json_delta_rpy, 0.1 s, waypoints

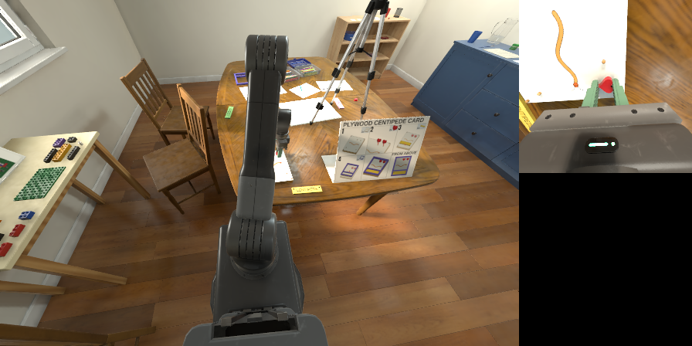R 571 -163 41, 0 0 -100, 100 8 0, 25. Base. Camera -93 -6 725, 61 -5 -79, -8 -100 0

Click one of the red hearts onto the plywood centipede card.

{"arm": {"position": {"x": -0.1, "y": 0.0, "z": -5.9}, "rotation": {"roll": 0.0, "pitch": -0.1, "yaw": 0.0}, "grip": 0.00}}
